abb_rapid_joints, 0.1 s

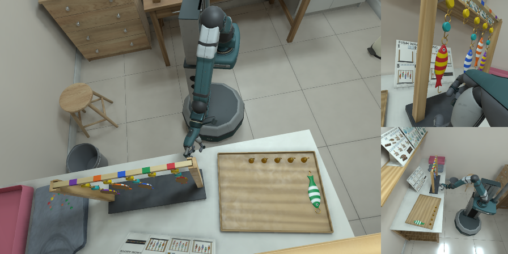R joints 98 34 109 -27 40, -1 -664 930, 31 -56 -76, -62 -73 28, 26, tips 17 18 107, 16 75 108, 6 43 74. Torso joints 568. Base. Camera 112 -927 1908, -15 38 -91, 98 15 -10
MoveAbsJ [98.0,34.3,109.1,-27.4,40.1], vmax, fine, tool0;
g_MoveTo 25.8;
Set_thumb [16.6,18.5,106.6];
Set_index [16.2,75.1,107.8];
Set_middle [6.4,43.4,74.0];
Set_torso [568.2];
Set_base [0.0,0.0,0.0];

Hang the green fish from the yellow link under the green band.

g_MoveTo 25.9;
Set_thumb [15.9,18.5,106.9];
Set_index [16.8,75.3,107.7];
Set_middle [6.4,43.4,74.1];
Set_base [60.5,-0.3,-0.6];
